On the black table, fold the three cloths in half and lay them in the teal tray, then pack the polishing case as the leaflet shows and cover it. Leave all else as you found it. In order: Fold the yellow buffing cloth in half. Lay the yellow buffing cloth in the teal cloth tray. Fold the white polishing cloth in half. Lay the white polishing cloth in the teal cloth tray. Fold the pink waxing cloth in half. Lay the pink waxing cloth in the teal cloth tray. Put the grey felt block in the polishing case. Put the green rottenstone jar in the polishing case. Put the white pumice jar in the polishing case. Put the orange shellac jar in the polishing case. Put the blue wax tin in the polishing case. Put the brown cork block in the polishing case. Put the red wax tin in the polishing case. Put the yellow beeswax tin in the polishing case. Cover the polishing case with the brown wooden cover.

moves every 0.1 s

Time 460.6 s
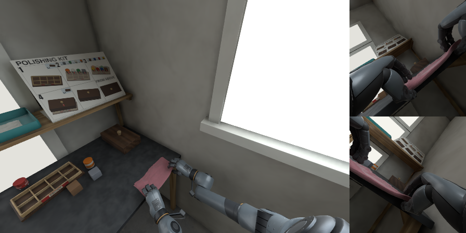C532 R495673382436562545449421535016t517529624i525560625m506564624r486560621e573617287 L470673346454562564536579450028t517485623i525440625m506440625r486440621e445616251 E475532

R501497499t500505500i499494500m500496500r500495500 L501497499i499505500m500505500r500505500
Rt500505500i499494500m500496500r500495500 L500497499i499506500m500505500r500505500
R500498500t500505500i499494500m500496500r500495500 Li499506500m500505500r500505500
R500500499t500505500i499494499m500495500r500494500 L500500499i499506500m500505500r500505500
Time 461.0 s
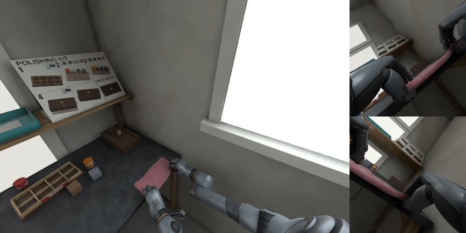C532 R495672382436562545449421535004t517535624i524553625m506558624r487554621e574617287 L470672346454562564536579450022t517485623i524447625m506447625r487446621e444616251 E475532

R501501499t500505500i499494499m500495500r501494500 L500501499i499506499m500506500r500505500
R501502499t500505500m500495500r500495500 L500502499m500506500r500505500
Rt500506500m500495500 Lt500487499i500504498m500502498r500504500
Rt500508499m500495500 Lt501477496i499509496m500503497
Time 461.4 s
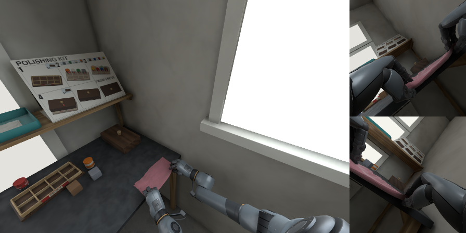C532 R496672382436562545449421535000t517536625i524552625m506553625r487548621e574617287 L470672345454562564536579450009t517478623i523454623m506452624r487452621e445616251 E475532

Rt500503499i500498499m500495500 L500500499t502469493i499513494m500505496
Rt501510497i500495498m500498499 Lt502476493i499512495m500506498
Rt502520493i499489496m500496497 Lm500506498
Rt503529488i499484493m500493495 L500500500t503477492m500506498
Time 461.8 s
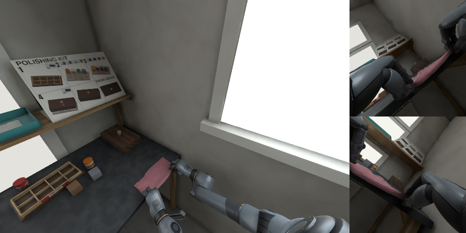C532 R496672382436562545449421535000t516538625i524552625m506552625r487548621e574617287 L470672345454562564536579450000t517470623i523456623m506454623r487452621e444616251 E475532

Rt504532486i498482492 Lt503476492
Rm500492496 Lt503476492
Lt503476492
Lt503476492m500506497
R500498500499500500500 L500497500
R499492501498500499500 L500492501498500499500t503476491
R498486501498500497500 L499487502497500498500
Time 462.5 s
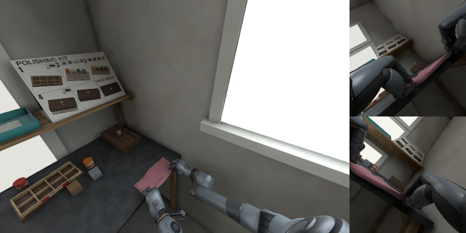C532 R495671382436563544449422536000t516539624i524552625m506552625r487548621e575617286 L470671345455563564536578449000t517469623i523454623m506454624r487452621e443616251 E475532

R498483501498500496500 L498484502497501497500
R497483501497500497500 L497483502497500498500
R496482502498500498500 L496482502497500498500
R495482503498499498500 L496482503498500498500e485495504
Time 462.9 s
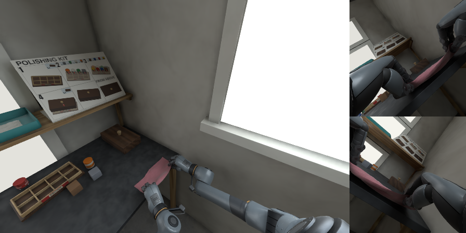C532 R494664382439567542445426539000t516539624i524552625m506552625r487548621e580614286 L469664346457567561539574445000t517469623i523454623m506454624r487452621e436615251 E475532

R494482504498499498500 L495482504498500498500
R492482505498500498500 L494482505497500499500
R491481506499500497500 L493481506497500499500
R490480508499500497500 L492481507498500498500
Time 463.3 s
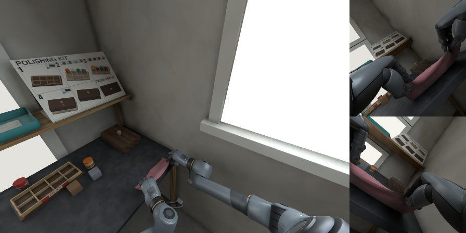C532 R491656384441570540442429540000t516539624i524552625m506552625r487548621e583611289 L467656348459571558540571442000t517469623i523454623m506454624r487452621e430612252 E475532

R488480508498500498500 L490480508498500498500
R487479508498500498500 L489479508
R488479508499500498500 L489479508499500499500
R489478508499500498500 L489479507498500499500e487492504
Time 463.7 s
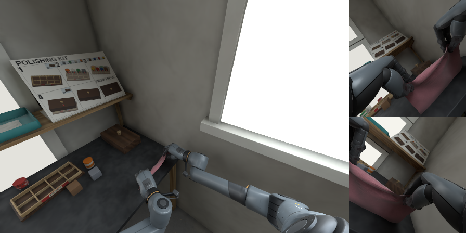C532 R486647388444573538440432542000t516539624i524552625m506552625r487548621e583608294 L462647351461573556542568440000t517469623i523454623m506454624r487452621e424610253 E475532

R492478507 L490478506e488491504
R493476504 L490476506e489492503
R496476502 L490476505e489493502
R498475500500501500500 L491475503500500500500e488493501
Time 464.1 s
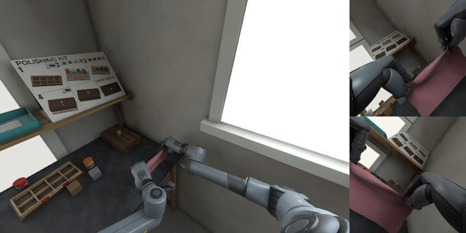C532 R483637390445574538439433542000t516539624i524552625m506553625r487548621e585603299 L458637354461574555542567439000t517469623i523454623m506454624r487452621e419606254 E475532

R499475498500502500500 L492475501500502500500e487492500
R499474496501503500500 L492474501501503500500e485491498
R498473496501504501500 L491473500501504500500e484491498
R497473495501505501500 L492473500501504500500e483490497
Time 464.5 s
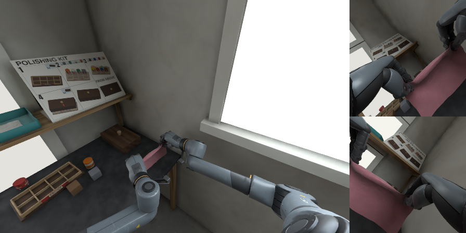C532 R483626389446573541442432545000t516539624i524552625m506553625r487548621e587603298 L455626354464574557540568438000t517469623i523454623m506454624r487452621e412603254 E475532

R497473494501505501500 L492473500502505501500
R497472494502505501500 L492472500502505501500
R497472494501505501500 L492472500501505500500
R498472495501505501500e501499500 L492472501501505500500
